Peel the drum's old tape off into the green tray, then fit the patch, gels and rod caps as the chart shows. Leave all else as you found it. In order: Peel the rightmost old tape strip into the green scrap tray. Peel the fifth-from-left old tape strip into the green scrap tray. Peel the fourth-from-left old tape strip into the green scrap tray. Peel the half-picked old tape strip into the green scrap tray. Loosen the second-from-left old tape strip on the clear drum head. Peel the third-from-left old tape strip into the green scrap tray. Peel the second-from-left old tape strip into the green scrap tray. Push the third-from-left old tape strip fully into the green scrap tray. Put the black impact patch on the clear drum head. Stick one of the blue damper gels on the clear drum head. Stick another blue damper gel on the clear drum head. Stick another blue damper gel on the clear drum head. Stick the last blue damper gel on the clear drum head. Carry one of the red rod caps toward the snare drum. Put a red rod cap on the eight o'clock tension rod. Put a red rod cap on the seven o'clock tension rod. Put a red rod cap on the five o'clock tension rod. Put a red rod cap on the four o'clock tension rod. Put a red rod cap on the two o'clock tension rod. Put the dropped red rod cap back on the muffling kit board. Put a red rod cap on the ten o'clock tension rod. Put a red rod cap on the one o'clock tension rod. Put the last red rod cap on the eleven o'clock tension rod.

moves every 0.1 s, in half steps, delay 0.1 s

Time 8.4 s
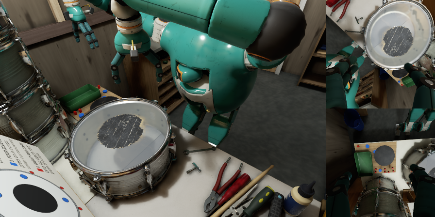C540 R408572460500600500575500434126t500425646i512574647m488574647e431547522 L479575372495599516402498481105t500563646i512440647m488440647e546533332

L521548500512436505500t500497500i500504500m500504500
L521550500510436508500t500497500i500504500m500504500
L521552500508436508500t500497500i500504500m500504500
L521550500507436511500t500497500i500504500m500504500
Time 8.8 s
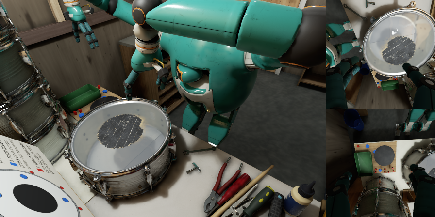C540 R408572460500600500575500434126t500425646i512574647m488574647e432547522 L484586372482597518423497437097t500559646i512445647m488445647e558535327

L521548500507438511500t500497500i500504500m500504500
L521550500505436511500t500496500i500504500m500504500
L519550501503436512500t500496500i500504500m500504500e527488501
L518546503503442512500t500496500i500505500m500505500
